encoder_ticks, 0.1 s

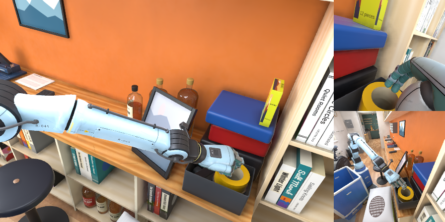R joints 97 28 16 72 21 7 0, 183 -919 169, 20 -39 -90, -37 -88 30, 63, tips 18 16 148, 28 97 149, 7 96 149, -12 48 76, -26 47 70. Camera -276 -507 784, 77 -30 -57, -32 -94 7
3149,2366,2226,2872,2292,2124,2045,63,18,16,148,28,97,149,7,96,149,-12,48,76,-26,47,70

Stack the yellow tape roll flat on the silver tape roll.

3180,2299,2259,2878,2369,2162,1954,82,18,5,148,28,108,149,7,107,149,-12,48,78,-26,47,70
